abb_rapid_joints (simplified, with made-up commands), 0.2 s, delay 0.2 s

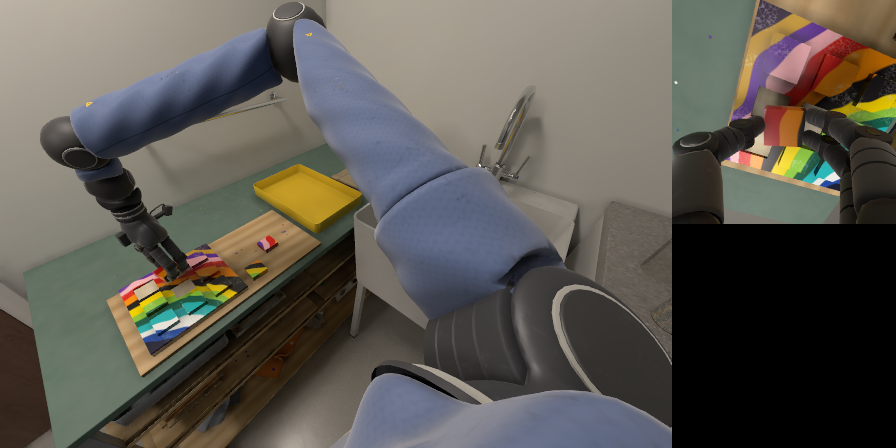R joints 111 19 -114 100 -70 16 -32, 760 -15 86, 0 0 -100, -93 -38 0, 45, tips 0 -34 176, 15 34 178, -15 34 178. Torso joints 552. Head -42 40. Camera 120 -60 617, 57 -51 -65, -67 -74 0
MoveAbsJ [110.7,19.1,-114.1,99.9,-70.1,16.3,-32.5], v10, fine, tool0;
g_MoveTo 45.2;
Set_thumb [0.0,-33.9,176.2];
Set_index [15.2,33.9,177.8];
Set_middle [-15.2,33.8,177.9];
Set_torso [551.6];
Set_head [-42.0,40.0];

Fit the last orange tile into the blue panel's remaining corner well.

MoveAbsJ [107.2,13.2,-111.3,93.8,-71.7,15.2,-16.4], v150, fine, tool0;
g_MoveTo 30.8;
Set_thumb [0.0,-25.0,174.3];
Set_index [15.2,26.8,176.6];
Set_middle [-15.2,26.8,176.4];
